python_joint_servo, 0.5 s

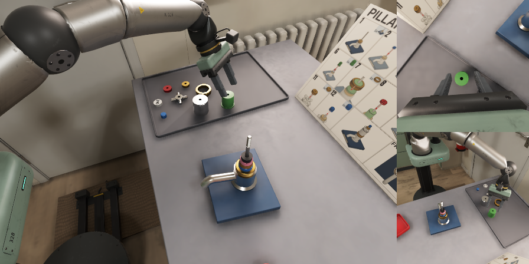R joints -14 66 26 48 -53 70 -85, 747 217 85, 29 -34 -90, -77 -64 0, 54. Torso joints 482. Base. Camera 527 -292 530, 13 63 -76, 95 -31 -9
arm.servo_j([-0.251, 1.155, 0.458, 0.836, -0.932, 1.222, -1.487])
arm.gripper.move(0.054)
torso.move(0.482)
base.move(0.000, 0.000, 0.000)

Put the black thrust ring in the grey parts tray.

arm.servo_j([-0.053, 0.907, 0.516, 1.147, -0.927, 1.172, -1.511])
